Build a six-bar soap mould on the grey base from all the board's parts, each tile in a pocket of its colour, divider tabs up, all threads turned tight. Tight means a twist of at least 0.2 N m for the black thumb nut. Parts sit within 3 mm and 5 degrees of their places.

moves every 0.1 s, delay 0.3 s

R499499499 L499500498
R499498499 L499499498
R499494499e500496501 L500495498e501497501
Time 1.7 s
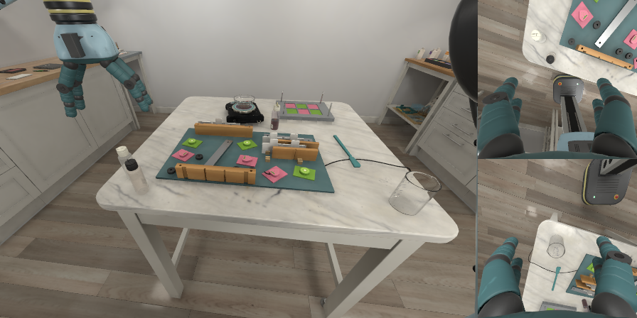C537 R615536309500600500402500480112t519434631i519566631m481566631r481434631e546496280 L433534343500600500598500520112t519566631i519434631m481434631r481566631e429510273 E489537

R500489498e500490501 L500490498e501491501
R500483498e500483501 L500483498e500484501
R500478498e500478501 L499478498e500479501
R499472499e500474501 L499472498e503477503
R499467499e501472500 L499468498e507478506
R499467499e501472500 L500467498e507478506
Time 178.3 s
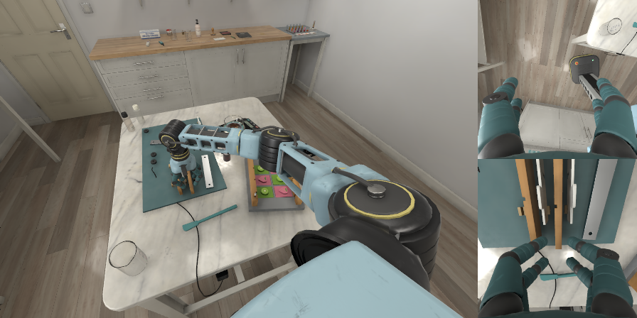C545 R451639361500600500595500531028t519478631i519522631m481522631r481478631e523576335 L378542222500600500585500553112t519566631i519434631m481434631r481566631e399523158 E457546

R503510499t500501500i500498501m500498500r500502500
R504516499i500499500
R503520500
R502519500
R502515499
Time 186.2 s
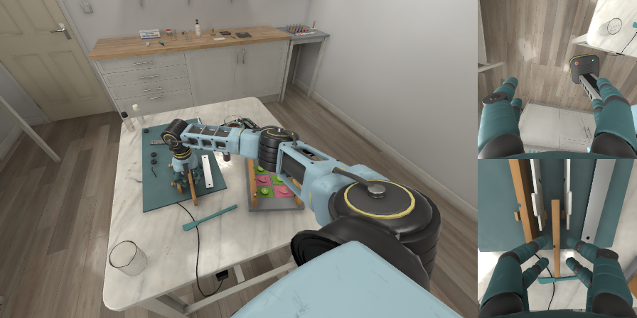C545 R452641363500600500595500531028t519478631i519522631m481522631r481478631e523576335 L378542222500600500585500553112t519566631i519434631m481434631r481566631e400523158 E457546

R501519499
R501515499
R501509499
hold
hold
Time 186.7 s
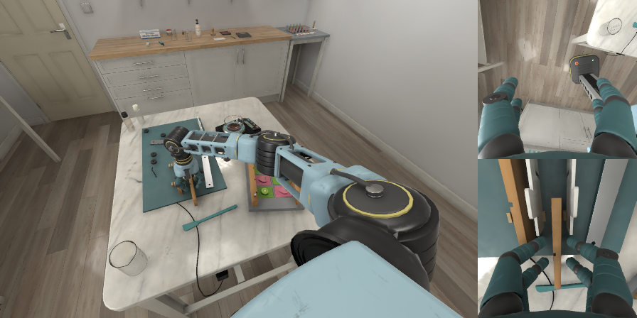C545 R452648363500600500595500532028t519478631i519522631m481522631r481478631e521578333 L378542222500600500585500553112t519566631i519434631m481434631r481566631e400523158 E457546

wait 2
Rt500506500i500495500m500495500r500505500
hold
Rt500506500m500495500r500505500
Rt500506500i500495500m500495500r500505500
Rt500506500i500495500m500495500r500505500
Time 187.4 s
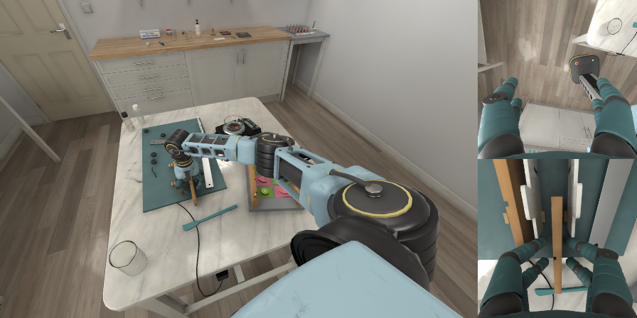C545 R451650363500600500595500532026t519479631i519521631m481521631r481479631e521579333 L378542222500600500585500553112t519566631i519434631m481434631r481566631e400523158 E457546

Rt500506500m500495500r500505500
Ri500495500m500495500r500505500
Rt500500499i500501500m500499500r500505500
Rt500507497i500491497m500491497r500508497
Rt500516492i500477489m500478489r500521489
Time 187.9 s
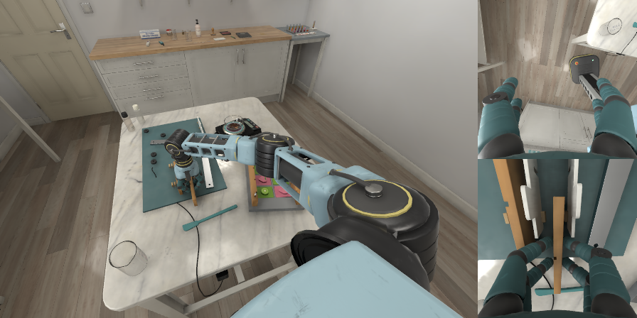C545 R452650363500600500595500532010t519488632i519514631m481513631r481486631e521579333 L378542222500600500585500553112t519566631i519434631m481434631r481566631e400523158 E457546

Rt499524487i500466479m500466478r500532479
Rt499524486i500464476m500464475r500533477
hold
Rm500465476
Rr500532478
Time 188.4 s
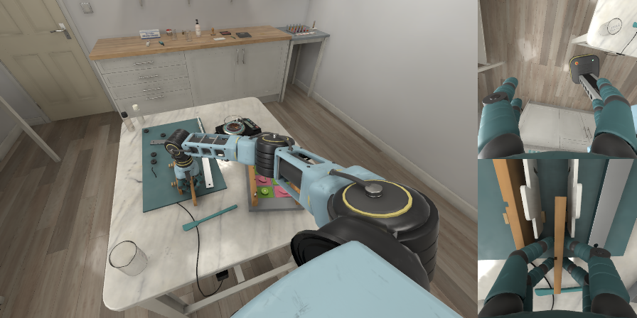C545 R452650363500600500595500532006t519491631i519513631m481511631r481490631e521579333 L378542222500600500585500553112t519566631i519434631m481434631r481566631e400523158 E457546

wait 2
R502487500
R502473500
R503453499500501500500
R508440498499504500500
R525442496499515500500
R544455493499527500500
R558472491499535500500
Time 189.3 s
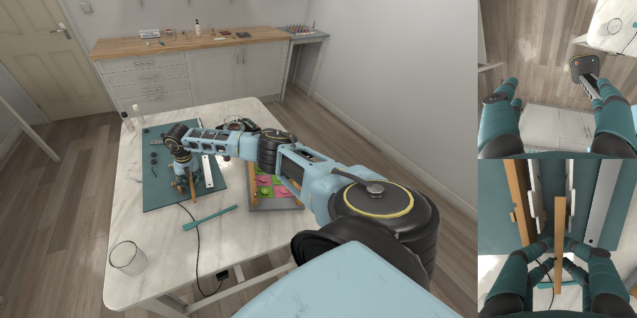C545 R452642363500600501595500532006t518491630i519513631m481511631r481490630e523577334 L378542222500600500585500553112t519566631i519434631m481434631r481566631e400523158 E457546

R564484491499539499500
R565492490499541499500
R565496490499541499500
R565498489499541499500
R565499490499541499500
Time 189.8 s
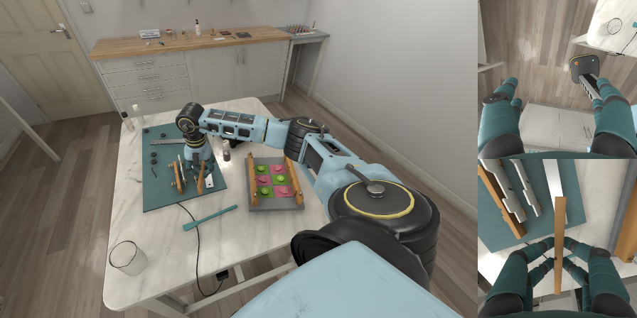C545 R468625361499600500600501497006t518491630i519513631m481511631r481490630e542572338 L378542222500600500585500553112t519566631i519434631m481434631r481566631e399523158 E457546

R565500489499541499500
R565500489500541499500
R565500489500541499500
R565500490499541499500t500523487
R565502490499541500500
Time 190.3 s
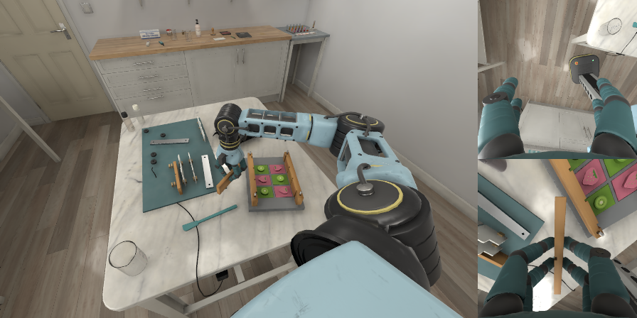C545 R494624357500600500582500442006t518491630i519513631m481511631r481490630e567565333 L378542222500600500585500553112t519566631i519434631m481434631r481566631e399523158 E457546

R564504490499541500500
R558509490500537500500
R549515491500531499500
R533520494500521499500
R517522497
